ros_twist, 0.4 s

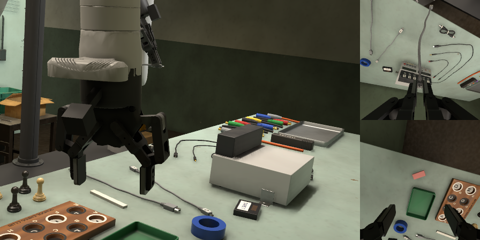R 558 -465 150, 5 8 -100, -98 -19 -7, 85. L 305 54 284, 45 16 -88, -34 94 0, 10. Camera 853 -903 340, -42 89 -19, 89 44 11

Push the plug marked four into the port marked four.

right_twist: {linear: {x: 0.000, y: 0.000, z: 0.000}, angular: {x: 0.00, y: 0.00, z: 0.00}}
right_gripper: {position: 0.085}
left_twist: {linear: {x: 0.025, y: 0.004, z: 0.016}, angular: {x: 0.00, y: 0.01, z: -0.77}}
left_gripper: {position: 0.000}
